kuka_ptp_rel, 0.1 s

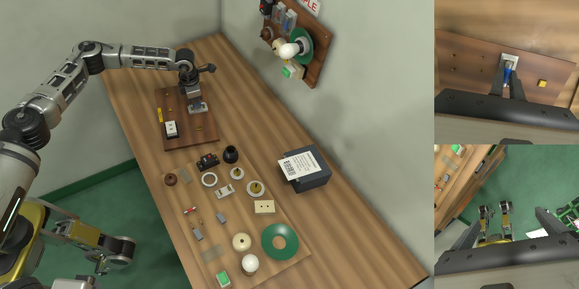R joints 149 45 -117 106 -48 97 -126, 352 -197 331, 0 0 -100, 0 -100 0, 110. L joints 78 81 -84 77 -92 77 14, 423 564 53, 12 4 -99, 31 -95 0, 13. Torso joints 349. Base. Camera 576 -224 933, -6 57 -82, 100 9 -1

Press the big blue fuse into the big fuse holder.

R: PTP_REL {A1 -0.07, A2 -0.15, A3 0.01, A4 -0.11, A5 0.01, A6 -0.02, A7 0.00}
L: PTP_REL {A1 -0.34, A2 -0.17, A3 -0.13, A4 -0.31, A5 0.11, A6 -0.44, A7 -0.13}
L: GRIP(0.2)
